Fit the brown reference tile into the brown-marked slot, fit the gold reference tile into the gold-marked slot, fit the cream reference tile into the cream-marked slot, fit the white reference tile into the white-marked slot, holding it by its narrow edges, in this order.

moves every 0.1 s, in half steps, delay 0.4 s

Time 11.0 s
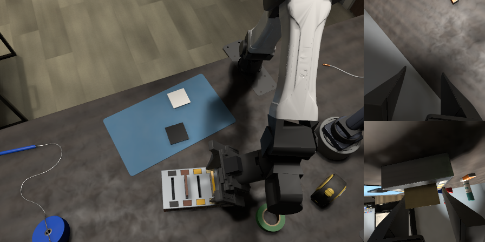C564 R513673297424565498505502400072 L546645216450586492552537577075

hold
hold
hold
R499476494498500505500
R500456496496500504500
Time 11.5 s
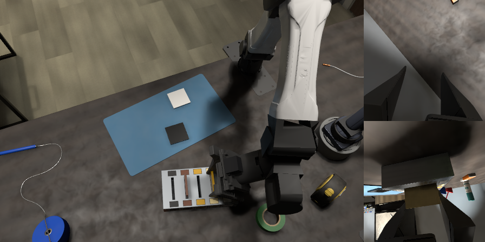C564 R513673297424565498505502400049 L546645216450586492552537577075

R502442499497500504500
R501430502499500503500
R497426508504500498500
R495428513508498494500
R491444518516496492500
R490466521523494488500
R486484522529494486500
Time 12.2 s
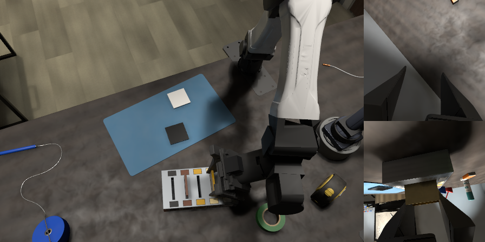C564 R513670297424566498505503400049 L546645216450586492552537577075

R485500519532496484500
R479512508530496485500
R477524498530498485500
R477526494523500488500
